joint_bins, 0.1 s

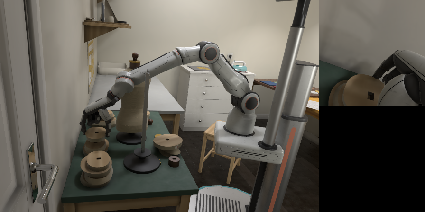R joints -26 42 76 -32 35 28, 768 322 96, -2 0 -100, 99 11 -2, 61, tips 22 10 177, 21 121 178, 9 63 89, -15 60 80, -31 59 73. Torso joints 445. Base. Camera 289 1287 608, 17 -93 -32, -98 -21 8

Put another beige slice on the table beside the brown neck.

126 123 127 136 136 107 85 128 128 128 128 128 128 128 128 128 128 129 127 128 128 128 128 128 128 128
